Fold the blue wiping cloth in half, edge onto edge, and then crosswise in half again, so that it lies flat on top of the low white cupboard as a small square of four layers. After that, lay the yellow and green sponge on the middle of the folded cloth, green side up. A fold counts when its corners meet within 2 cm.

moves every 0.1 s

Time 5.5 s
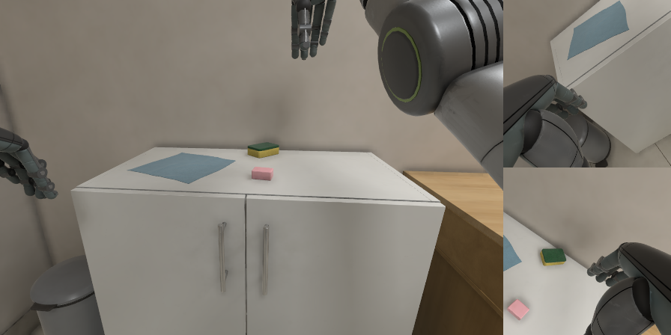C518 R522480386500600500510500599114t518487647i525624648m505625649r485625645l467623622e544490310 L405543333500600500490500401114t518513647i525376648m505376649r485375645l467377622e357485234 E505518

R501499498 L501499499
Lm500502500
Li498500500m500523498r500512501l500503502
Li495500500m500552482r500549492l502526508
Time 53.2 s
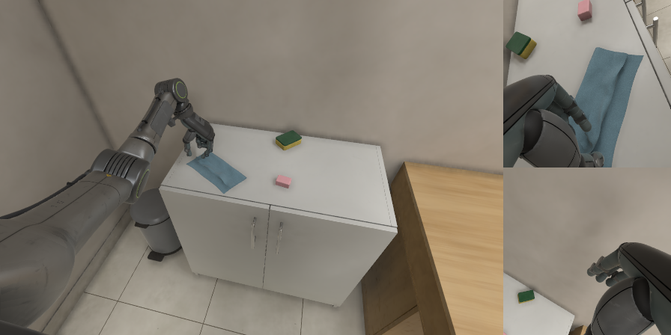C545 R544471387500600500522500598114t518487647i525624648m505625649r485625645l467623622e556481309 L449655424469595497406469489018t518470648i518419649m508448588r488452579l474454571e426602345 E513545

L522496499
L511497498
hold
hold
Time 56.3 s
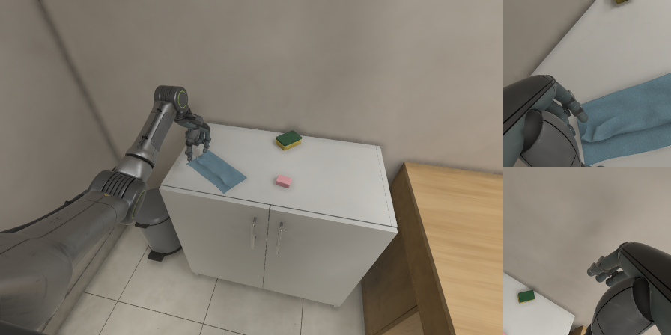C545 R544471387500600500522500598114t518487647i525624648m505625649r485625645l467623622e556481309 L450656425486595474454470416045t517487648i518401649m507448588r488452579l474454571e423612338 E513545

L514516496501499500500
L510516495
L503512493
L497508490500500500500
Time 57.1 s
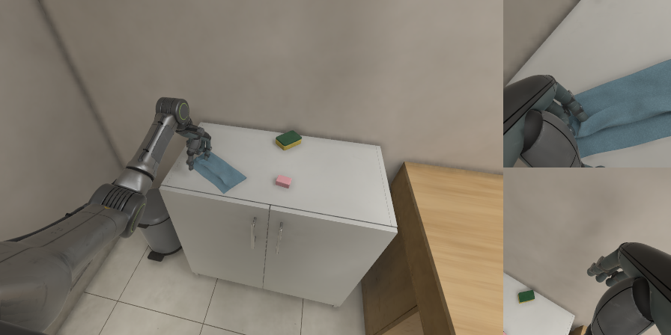C545 R544471387500600500522500598114t518487647i525624648m505625649r485625645l467623622e556481309 L449662420486596474455471416045t517487648i518401649m507448588r488452579l474454571e422618333 E513545

L488498484
L489499483
L489498483
L489499484
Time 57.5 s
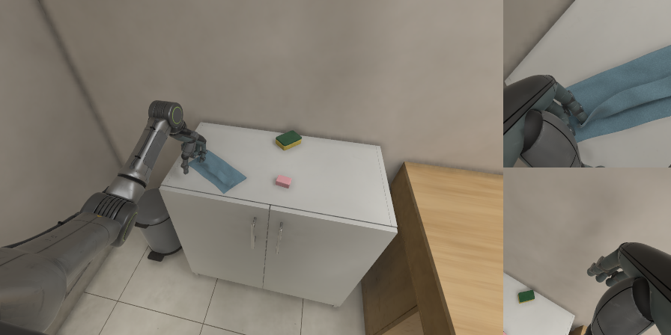C545 R544471387500600500522500598114t518487647i525624648m505625649r485625645l467623622e556481309 L445662415486596474455471416045t517487648i518401649m507448588r488452579l474454571e417622330 E513545

L491498486
L493499488
L496499492
hold
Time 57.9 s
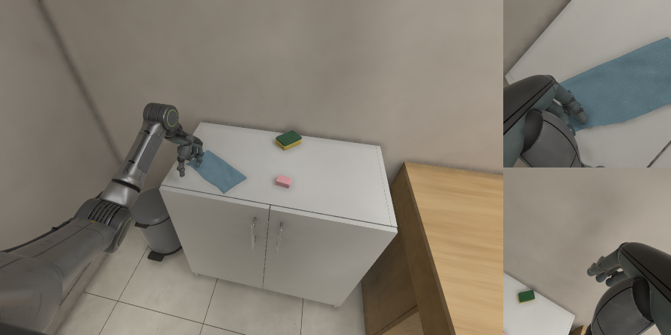C545 R544471387500600500522500598114t518487647i525624648m505625649r485625645l467623622e556481309 L443662412486596474455471416045t517487648i518401649m507448588r488452579l474454571e414624327 E513545

hold
hold
L500493498
L500487498
L501477499501502500500
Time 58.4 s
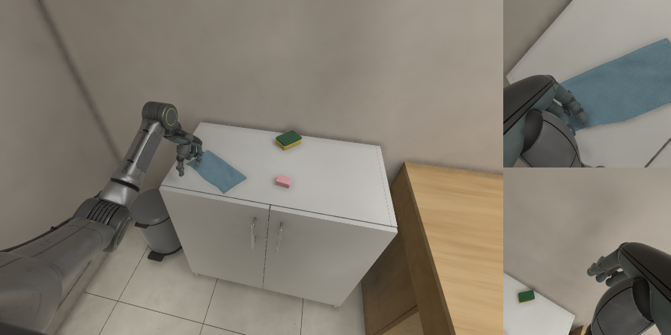C545 R544471387500600500522500598114t518487647i525624648m505625649r485625645l467623622e556481309 L443660412486596474455471416045t517487648i518401649m507448588r488452579l474454571e414624327 E513545

L503471501501506500500t500499500i500501500
L506471503502513499500
L509475506504522499500t500498500i500502500
L511483508505529498500t500495500i500503500
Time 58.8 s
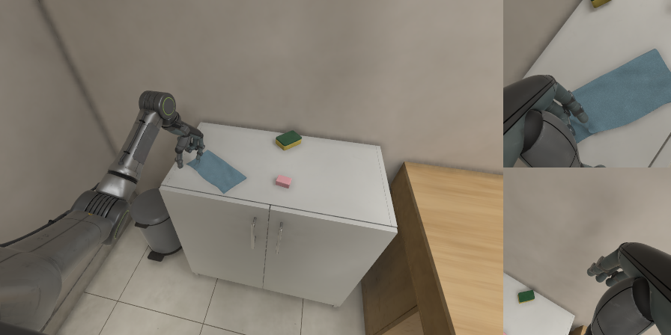C545 R544471387500600500522500598114t518487647i525624648m505625649r485625645l467623622e556481309 L444653413484596478445473421043t517486648i518402649m507448588r488452579l474454571e413620330 E513545

L513488510506535497500t501491500i501507500m500500497r500500497l501499497
L514490511506538497500t500499500i500501500m500501500r499500500l501500500
L514491511507539497500t500501500i499500500m500500501r500500501l500500501
L514492511507539497500t500503500i500498500m500500502
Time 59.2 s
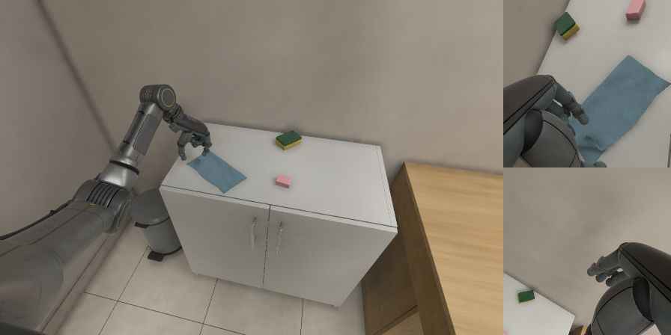C545 R544471387500600500522500598114t518487647i525624648m505625649r485625645l467623622e556481309 L448650417480598491418479447037t518482648i518406649m507448588r488452578l475454571e414616334 E513545

L513492510507539497500t500501500i500501500
L513492511507540497500
L513492511507540497500t500499500
L513492511507540496500t500496500i500503500m500500499r500500499l501500499
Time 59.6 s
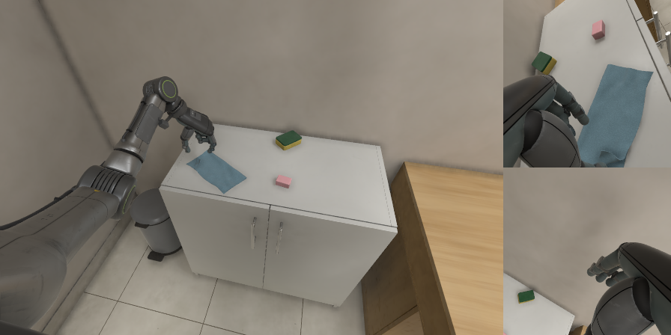C545 R544471387500600500522500598114t518487647i525624648m505625649r485625645l467623622e556481309 L452648422483598508402484490037t518482648i518407649m507448589r488452579l474453571e418609339 E513545

L513492511507539496500t500499500i500501500m499500500r499500500l501500500
L512492511507539497500t500498500i500503500m500500499
L512492511507539497500i500501500m500500501
L512493511507539497500
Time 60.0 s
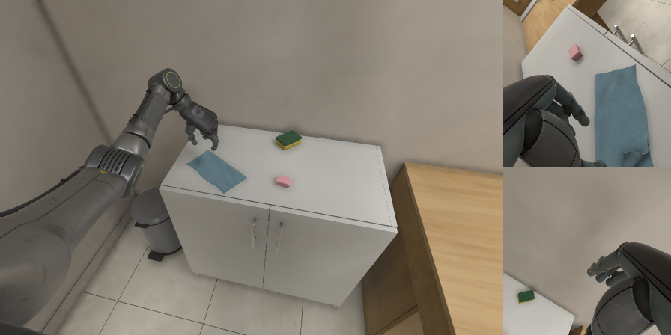C545 R544471387500600500522500598114t518487647i525624648m505625649r485625645l467623622e556481309 L456646427493598521406487531034t518480648i518409649m507448588r488452579l475453571e423600346 E513545

L511493510506537497500r501500500
L509493508505530498500
L507494504504522499500
L505495501503514499500
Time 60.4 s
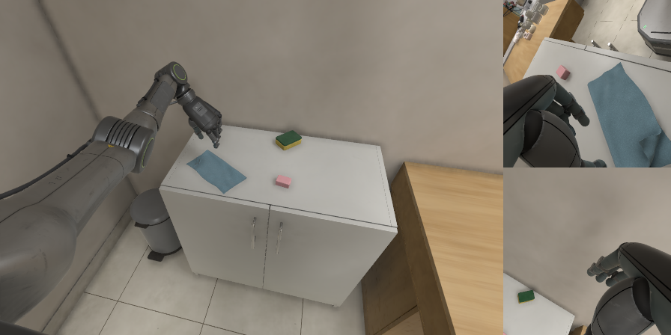C545 R544471387500600500522500598114t518487647i525624648m505625649r485625645l467623622e556481309 L459645431504596526420487559033t518480648i518409649m507448589r489452579l475453571e431586353 E513545

L503497498502507500500
hold
L501498496
hold
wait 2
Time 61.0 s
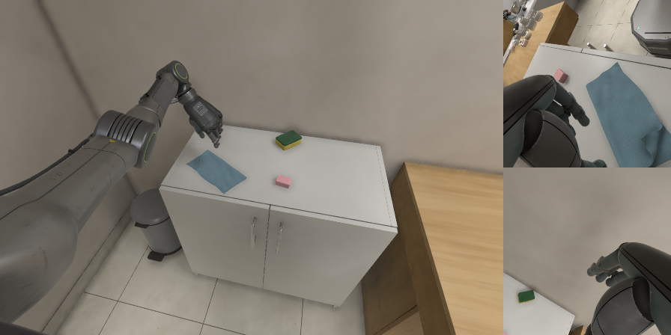C545 R544471387500600500522500598114t518487647i525624648m505625649r485625645l467623622e556481309 L460644431505596527422486562033t518480648i518409649m507448589r489452579l475453571e433583354 E513545

hold
L501497495
hold
hold
hold
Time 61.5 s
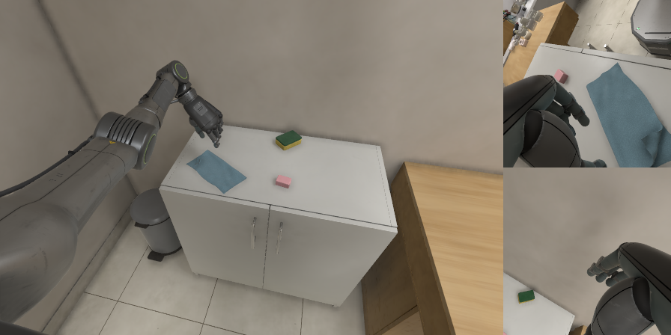C545 R544471387500600500522500598114t518487647i525624648m505625649r485625645l467623622e556481309 L460644431505596527422486562033t518480648i518409649m507448589r489452579l475453571e432584353 E513545

hold
L498501496500497501500t500499500i500501500
L496505495500493502500t500496500i500504500m500500499r500500499l500500499
L493510494499487504500t500499500i500501500r499500500l499500500
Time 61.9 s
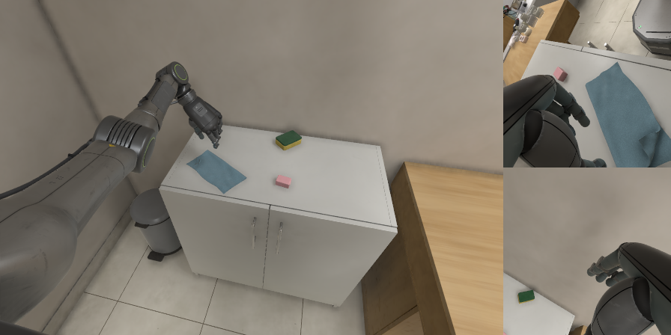C545 R544471387500600500522500598114t518487647i525624648m505625649r485625645l467623622e556481309 L459645430502596527420485558030t518478648i518411649m507448588r489452578l475453571e431586353 E513545

L491514493499483506500t500498500i500503500l500501500
L489517492499480507500t500494499i500507499m500500498r500500498l500500499
L488519492499478508500t500498500i500502500m500500501r501500500l501500500
L488520493499478508500t500498500i500503500m500500501
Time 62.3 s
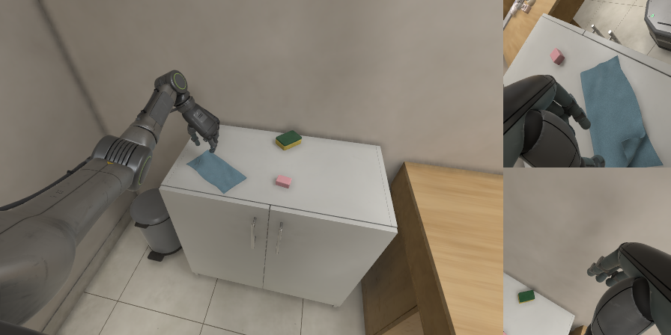C545 R544471387500600500522500598114t518487647i525624648m505625649r485625645l467623622e556481309 L455651429489596525411480540025t518475648i518414649m507448588r489452578l475454570e428595349 E513545

L488520494499478508500t500501500i500499500r500500501
L489520494499481507500i500499500
L491521495499484505500t500501500
L492520496
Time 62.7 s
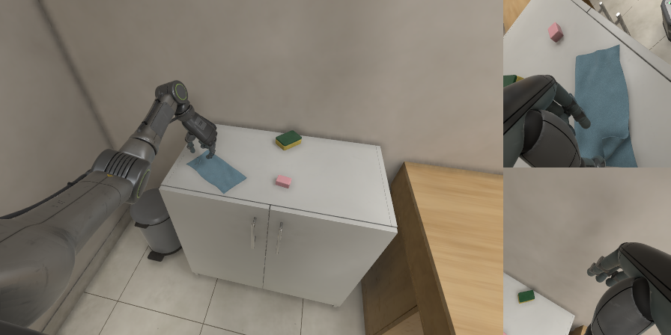C545 R544471387500600500522500598114t518487647i525624648m505625649r485625645l467623622e556481309 L451658427478596520406474522026t518475647i518414649m507448588r489452578l475454571e426602345 E513545

L493519497500495502500
L490513497
L488508497
L484503497
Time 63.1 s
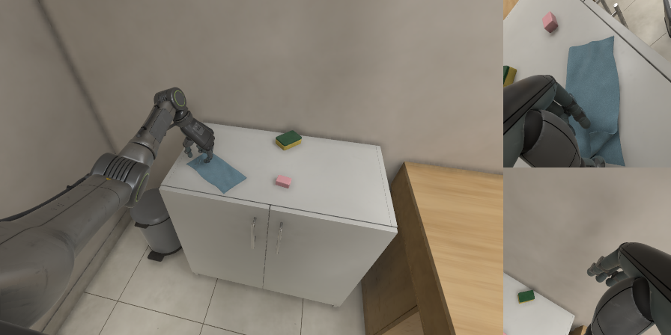C545 R544471387500600500522500598114t518487647i525624648m505625649r485625645l467623622e556481309 L447662427476595519406472519026t518475648i518413649m507448588r489452578l475454571e425604344 E513545

L483500497
L482499498
L482499498
L482498498
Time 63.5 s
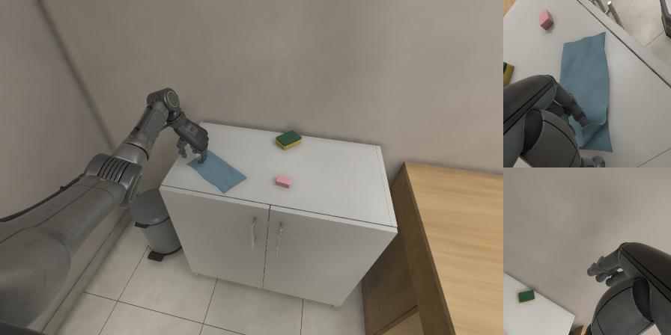C545 R544471387500600500522500598114t518487647i525624648m505625649r485625645l467623622e556481309 L441663427476595519406472519026t518475648i518413649m507448588r489452578l475454571e422604343 E513545

L482498497
L484499497
L486500497
L490501498
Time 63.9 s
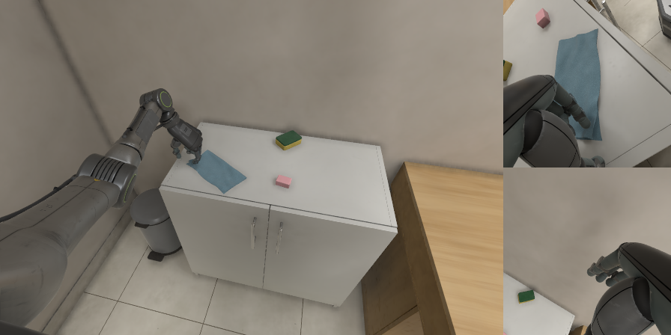C545 R544471387500600500522500598114t518487647i525624648m505625649r485625645l467623622e556481309 L436663426476595519406473520026t518475648i518413649m507448588r489452578l475454571e419604343 E513545

L494501498500499500500
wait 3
Li499500500
hold
L501498498
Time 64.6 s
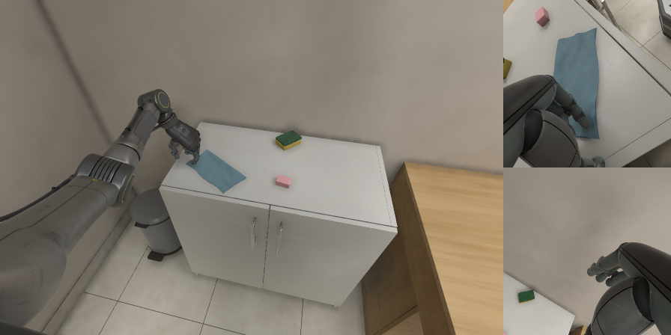C545 R544471387500600500522500598114t518487647i525624648m505625649r485625645l467623622e556481309 L435664427476595519406473519026t518475648i518414649m507448588r489452578l475454571e418604343 E513545

L501492498
L502485498i500499500
L505476498500502499500
L508472498500504498500t500502500i500498500
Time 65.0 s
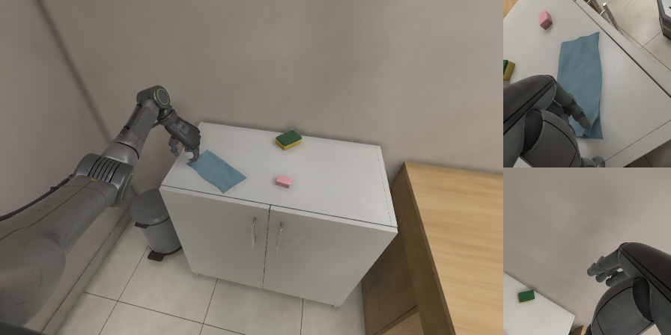C545 R544471387500600500522500598114t518487647i525624648m505625649r485625645l467623622e556481309 L436659426477595519406473520027t518476648i518413649m507448588r489452578l475454571e417603343 E513545

L515473497501509496500i500499500
L521477496501514493500t500502500i500498500
L526482494501518491500
L528485494501520490500t500502500i500498500
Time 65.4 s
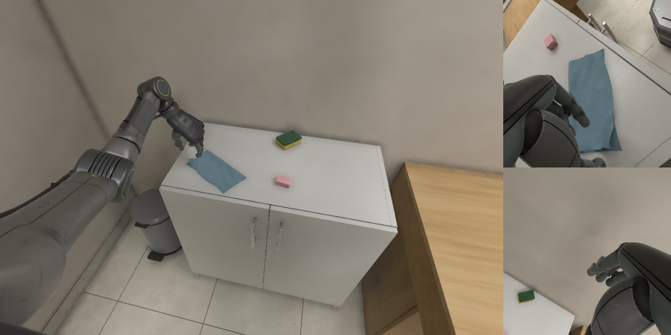C545 R544471387500600500522500598114t518487647i525624648m505625649r485625645l467623622e557481309 L442653426487596523408480533030t518478648i518411649m507448588r489452578l475454571e418601344 E513545

L529487494501521490500
L530487494501521489500t500502500i500498500
L530487494500522489500
L528488494500521490500
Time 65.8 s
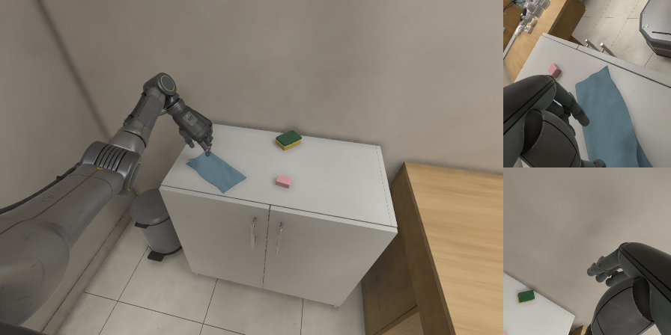C545 R544471387500600500522500598114t518487647i525624648m505625649r485625645l467623622e556481309 L452649425504597525416489554033t517479648i518409649m507448588r489452578l475454571e422598347 E513545

L525489495501518491500
L519491495501514493500
L513494496
hold
